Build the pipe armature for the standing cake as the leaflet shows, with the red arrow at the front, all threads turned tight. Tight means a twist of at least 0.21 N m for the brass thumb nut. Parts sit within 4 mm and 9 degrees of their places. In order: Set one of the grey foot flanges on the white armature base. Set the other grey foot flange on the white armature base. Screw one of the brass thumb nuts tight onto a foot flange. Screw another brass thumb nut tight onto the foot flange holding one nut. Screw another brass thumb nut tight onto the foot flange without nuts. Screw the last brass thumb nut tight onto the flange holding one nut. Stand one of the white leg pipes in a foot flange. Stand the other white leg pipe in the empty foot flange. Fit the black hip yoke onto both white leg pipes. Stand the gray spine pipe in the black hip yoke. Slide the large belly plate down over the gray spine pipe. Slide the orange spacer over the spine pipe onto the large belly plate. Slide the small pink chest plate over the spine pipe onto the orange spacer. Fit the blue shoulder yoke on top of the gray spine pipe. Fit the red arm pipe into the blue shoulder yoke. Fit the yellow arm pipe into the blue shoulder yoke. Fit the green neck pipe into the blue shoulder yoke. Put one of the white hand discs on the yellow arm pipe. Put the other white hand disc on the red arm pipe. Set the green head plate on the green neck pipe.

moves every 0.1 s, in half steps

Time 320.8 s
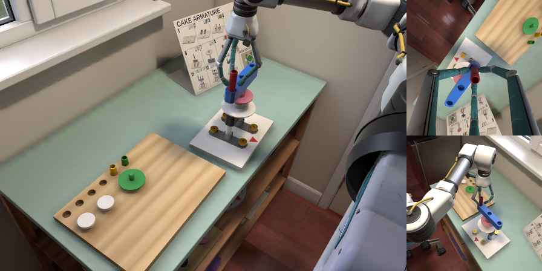C543 R533635456499600501410499543029t500479699i518511699m482511699e622571430

Rt500498501i502501501
Ri501500500
Rt500499500i501500500
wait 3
R500482496
R500462496
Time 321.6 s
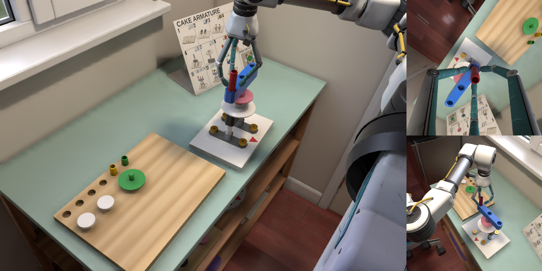C543 R533634456499600501410499543033t500477699i520512700m480511700e622571430

R500428496e496482500
R497402495e486476503
R483406489500498500500e477476508
R462430480500492500500e458478514
R427472467499486498500
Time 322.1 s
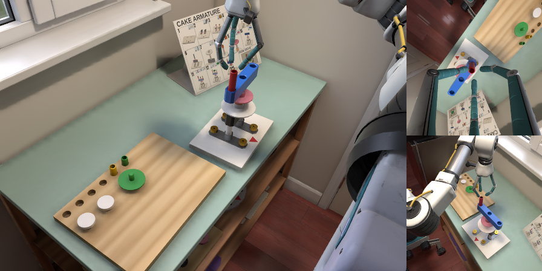C543 R530620455499600501409498541033t500477699i520511700m480511700e619568431

R397508454501482497500
R379538446501478497500
R372554443500474500500
R372564443500472500500
R375570444500472500500e396510514
